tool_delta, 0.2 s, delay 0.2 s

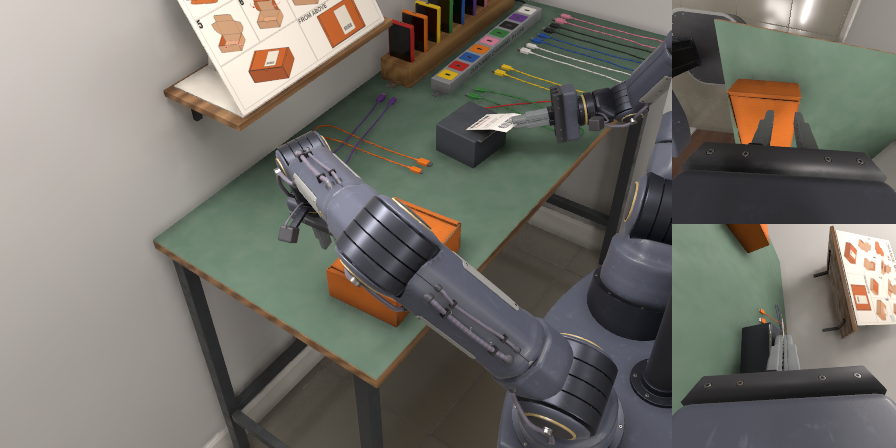R 311 937 1304, -98 18 5, -17 -97 17, 0. L -75 894 918, 12 98 17, -81 0 59, 28. Base. Camera 1054, -5 68 74, 100 8 0

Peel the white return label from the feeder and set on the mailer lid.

R577524503501503499499 L500500500 B500500500
